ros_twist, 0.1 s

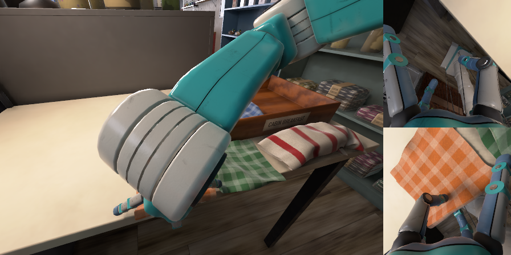R 306 -96 13, 36 -10 -93, -89 25 -37, 7, tips 0 -6 120, 94 0 111, 0 15 121, -93 0 112. L 323 365 160, 1 -1 -100, 95 -32 1, 58, tips 0 35 123, 97 0 108, 0 -36 123, -96 0 108. Base. Head -31 35. Camera 151 -46 288, 69 -43 -58, -52 -85 0

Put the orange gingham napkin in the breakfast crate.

right_twist: {linear: {x: -0.009, y: 0.003, z: -0.003}, angular: {x: 0.07, y: 0.18, z: -0.01}}
right_gripper: {position: 0.003}
right_thumb: {thumb_x: 0.000, thumb_y: 0.000, thumb_z: 0.000}
right_index: {index_x: -0.007, index_y: 0.000, index_z: 0.015}
right_middle: {middle_x: 0.000, middle_y: 0.000, middle_z: 0.000}
right_ring: {ring_x: 0.000, ring_y: 0.000, ring_z: 0.000}
left_twist: {linear: {x: 0.000, y: 0.000, z: 0.000}, angular: {x: 0.00, y: 0.00, z: 0.00}}
left_gripper: {position: 0.058}
left_thumb: {thumb_x: 0.000, thumb_y: 0.000, thumb_z: 0.000}
left_index: {index_x: 0.000, index_y: 0.000, index_z: 0.000}
left_middle: {middle_x: 0.000, middle_y: 0.000, middle_z: 0.000}
left_ring: {ring_x: 0.000, ring_y: 0.000, ring_z: 0.000}
cmd_vel: {linear: {x: 0.000, y: 0.000}, angular: {z: 0.00}}
head: {pan: 0.00, tilt: 0.00}
